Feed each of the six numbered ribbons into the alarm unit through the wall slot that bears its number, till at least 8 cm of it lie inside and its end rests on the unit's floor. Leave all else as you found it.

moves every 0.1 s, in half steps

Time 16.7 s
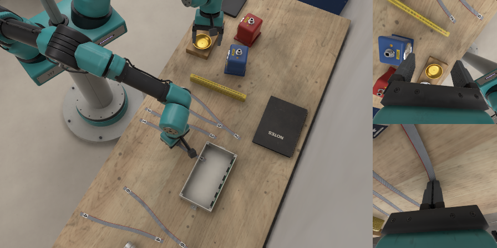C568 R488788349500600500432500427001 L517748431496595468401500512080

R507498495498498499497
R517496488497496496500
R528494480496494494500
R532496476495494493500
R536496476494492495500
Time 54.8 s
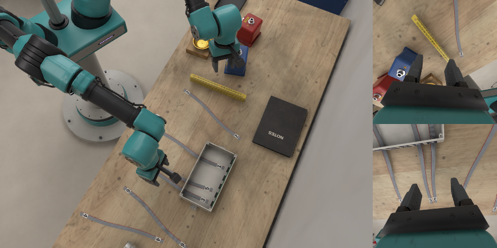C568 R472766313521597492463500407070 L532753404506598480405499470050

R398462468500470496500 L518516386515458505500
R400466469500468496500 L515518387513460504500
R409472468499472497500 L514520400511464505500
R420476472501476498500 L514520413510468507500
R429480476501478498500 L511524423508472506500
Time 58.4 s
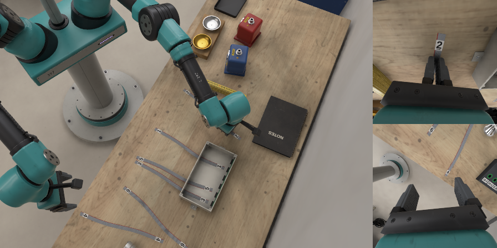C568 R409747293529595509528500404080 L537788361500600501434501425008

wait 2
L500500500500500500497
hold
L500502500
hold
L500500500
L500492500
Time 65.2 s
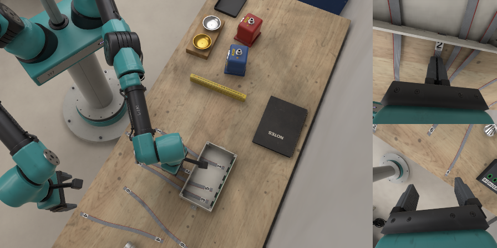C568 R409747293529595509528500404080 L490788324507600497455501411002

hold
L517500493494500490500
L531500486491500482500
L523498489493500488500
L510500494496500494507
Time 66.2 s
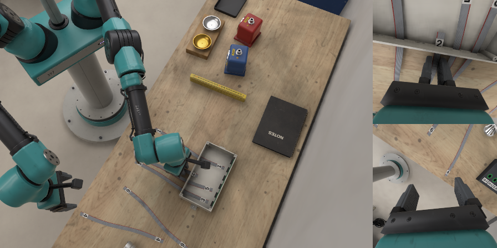C568 R409747293529595509528500404080 L494787322516598492455500410020

L480490508502500501516
L464486518502500505500
L451490523504500511500
L447492525507500512500
L449496522507500512500
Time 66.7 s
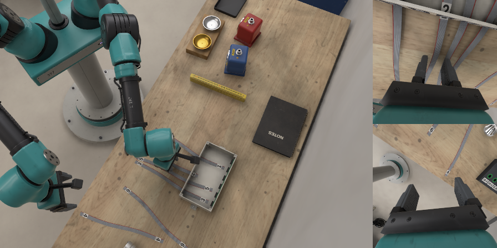C568 R409747293529595509528500404080 L483785328509600496455501411032

L465496516505500509500
L479498510502500505500
L488500505
L496500500501500503500
L500500500
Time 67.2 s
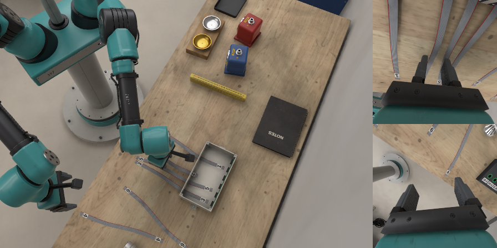C568 R409747293529595509528500404080 L478785329504600498455500411032

hold
L500500500500502500483
L500502500500504500500
L501504503502508501500
L503506504503514504500
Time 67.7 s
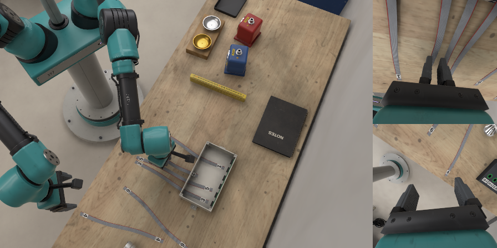C568 R409747293529595509528500404080 L479785330504600499451501413015

L503508504502516505500
L502508505502516505500
L502506505503514504500
L503506504502510501500
L502506501502506501494
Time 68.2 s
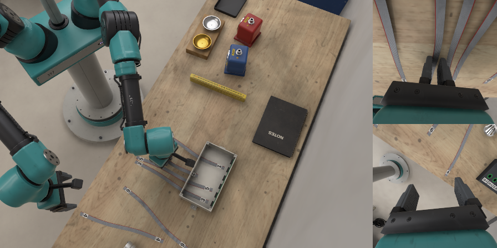C568 R409747293529595509528500404080 L479787331501600500440500420015

L502510501
L500512500
L500508500
hold
hold
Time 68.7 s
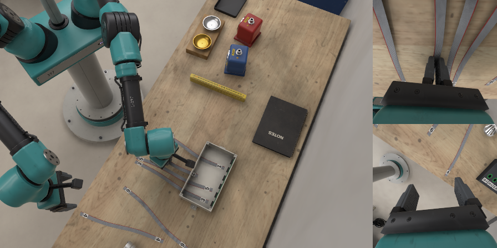C568 R409747293529595509528500404080 L479788331500600501440501420008

hold
hold
L500504500500500500497
hold
L500502500
hold
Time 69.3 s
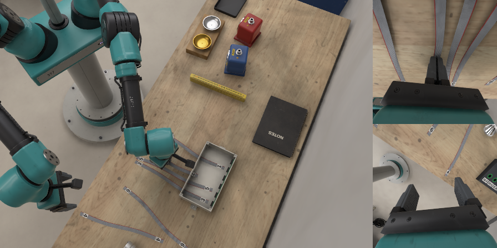C568 R409747293529595509528500404080 L479788331500600500440500420002

R500500500 L503502499
L508498497498498499500
L520496492495498496500
L529496485494498490500
L537496480493496488500
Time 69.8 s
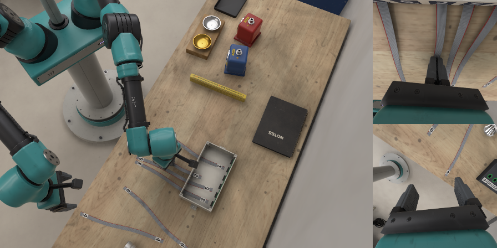C568 R409747293529595509528500404080 L483788329504600497441500419002

R500500500 L539496479493496488500
L539498479492496489500
L538500481492496489500
L533500483492496489500
L523500489495498491500
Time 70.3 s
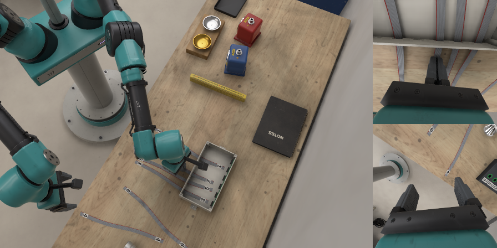C568 R409747293529595509528500404080 L494787323514599490444500417002

L512500495
L504500495498500499500
L501498498
hold
hold
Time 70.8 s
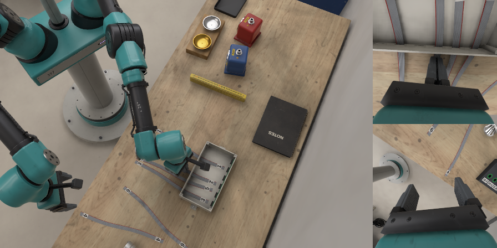C568 R409747293529595509528500404080 L495787323516598489444500417002

L500500500
R504500500500496500470 L500500500500500500515
R511502501499488502500
R521504502498472504500 L497494501
R534506503497454505500 L496482503
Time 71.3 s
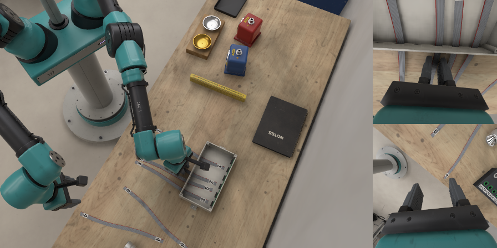C568 R413748294526596512543500410054 L495786323516598489444500417017

R547510505496440507500 L493460510500502500540
R555512505494430508500 L489438523501504498540
R557512506492428507500 L493430541499510497540
R551512505492436507500 L502444563498518499540
R551512505491438505500 L510454580498524499540
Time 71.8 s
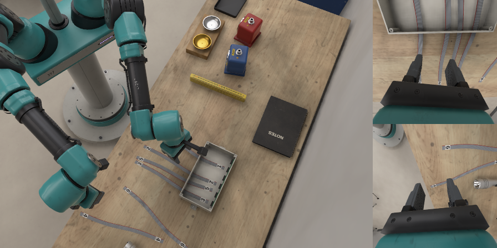C568 R426751295510598517585501448050 L494772332517598487438500422052

R554512504490432502500 L514458594498528499540
R558514504490426502500 L520464605498532499533
R562516506488424501500 L522468613498536499500
R562518506487422498500 L522470613496536498500
R560522505488422497500 L522470613496536498500
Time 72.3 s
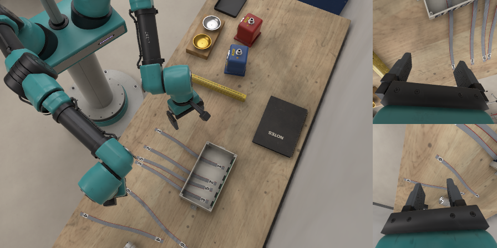C568 R444755296498600508597500523050 L500762364513597479415500448094

R560530505489426495500 L524474614498536499500
R555548505489432495500 L524474614498536499500
R547566505492442494500 L523474612496536498500
R530572503495462496500 L526474615496536500500
R511568501498486499500 L526476615497536501500
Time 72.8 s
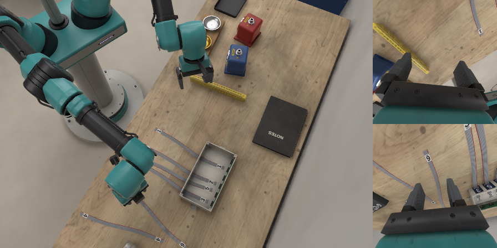C568 R455770297500600500574500567050 L507755395506596472402500480094

R501548498 L525476613497536501500
R500532500500500500500 L524476610496536500500
R502514501 L520478595497532501500
L517482575499524502500
L511488550499516502500
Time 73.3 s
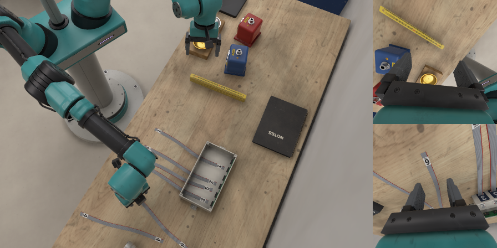C568 R456776297499600500574500568050 L513749421497595468400500509094

L506494528500510500500
L504498515500506500500
hold
hold
hold
R498512499500500500468
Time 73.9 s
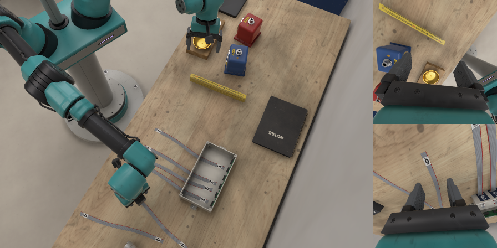C568 R456776297499600500574500568050 L514748424496595468401500512094

R499526497
R499538497
R498540499
R498532499
R500522500
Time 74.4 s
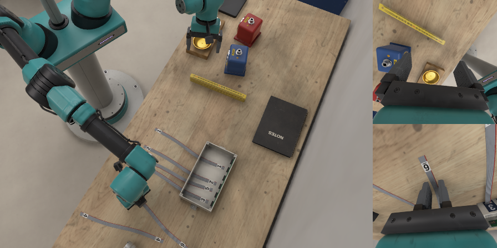C568 R455785296499600500574500568018 L514748424496595468401500512094

R500516500
R500514500
R500508500
hold
hold
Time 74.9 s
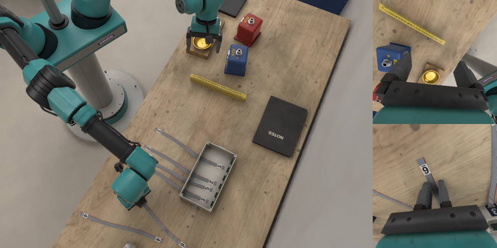C568 R455787296500600500574500568018 L514748424496595468401500512094

R500504500500500500491
hold
hold
hold
hold
hold
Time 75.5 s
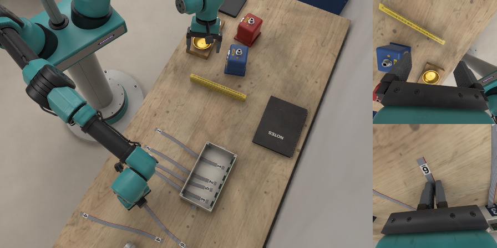C568 R455787296500600500574500568008 L514748424496595468401500512094

R498504499500500500497
R498500499
R500492500
R500478500502500501497
R500454500
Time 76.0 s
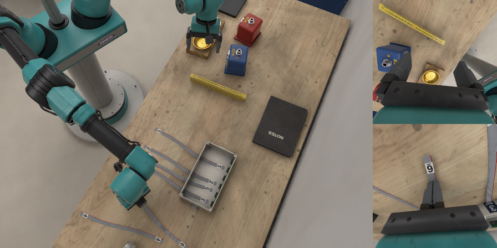C568 R455784296500600501574500568001 L514748424496595468401500512094

R499430502
R496402507500502500500
R489386513500506500500
R482382522500512500500
R473384533500518500500
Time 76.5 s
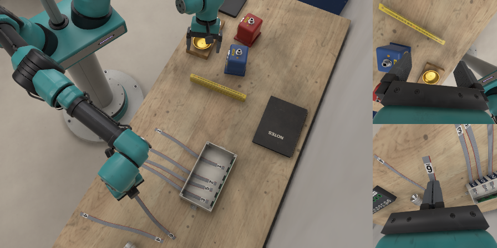C568 R452756300500600500578500562001 L514748424496595468401500512094

R467388544500524500500
R467394549499532502500
R474408552499554502500
R487426554500574500500
R499446553502586501500
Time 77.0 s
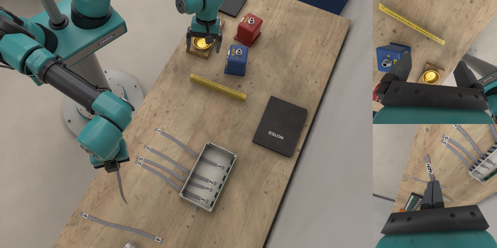C568 R446731314500600500599500517000 L514748424496595468401500512094

R507464548502590501500
R513480542499592502500
R516486539499592502500
R522494537500592500500
R524498537500594500500
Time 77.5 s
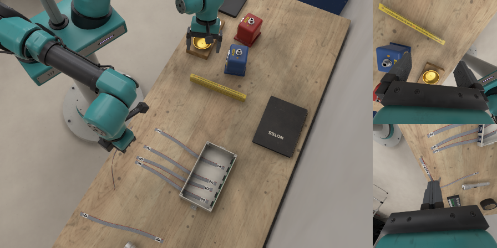C568 R451726326500600500576500435000 L514748424496595468401500512094

R526502533500594500500
R529506532499594502500
R532514529499592502500
R539522526500592500500
R549536522500590500500
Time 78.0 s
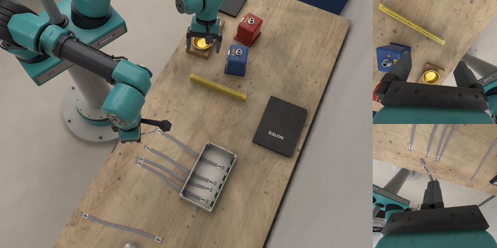C568 R460730334500600500497500400000 L514748424496595468401500512094

R560554514500582500500
R568576498500558500500
R571590483500534500500
R567602477500518500500
R562606477500510500500
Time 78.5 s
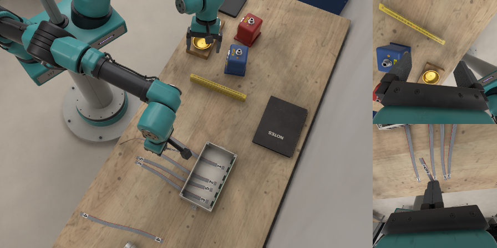C568 R477751331499600501458500409000 L514748424496595468401500512094

R550610480500506500500
R540614486
R529604492
R520594496
R510566498
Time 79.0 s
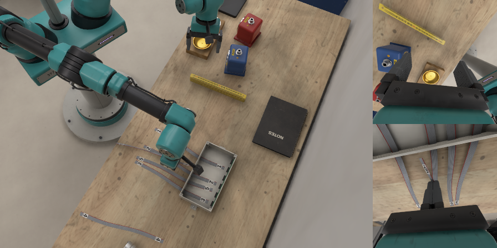C568 R487781328499600501456501410000 L514748424496595468401500512094

R505542504
R503522508498502499500
R505514512
R508508515
R509506518
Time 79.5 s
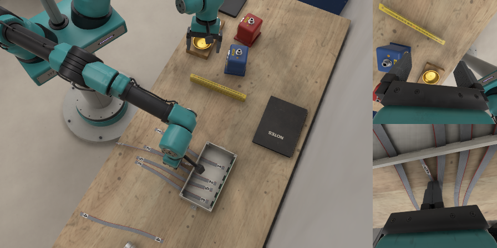C568 R489787331499600500455500411000 L514748424496595468401500512094

R508506515
R507508512
R503506508
hold
hold
